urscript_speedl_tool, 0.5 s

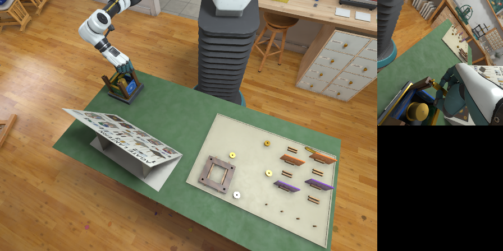R -334 674 660, -3 99 -13, 92 -3 -39, 2, tips 17 34 106, 18 57 108, 6 45 63, -10 43 56, -22 42 51. Base. Camera 823, -3 88 47, 100 4 0

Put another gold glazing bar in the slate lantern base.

speedl(in_tool([-0.007, 0.007, -0.001, 0.01, 0.03, -0.03]), a=5)
rq_move(255)
set_thumb([0.000, 0.000, 0.000])
set_index([0.000, 0.000, 0.000])
set_middle([0.000, 0.000, 0.000])
set_ring([0.000, 0.000, 0.000])
set_little([0.000, 0.000, 0.000])
set_base([0.000, 0.000, 0.000])
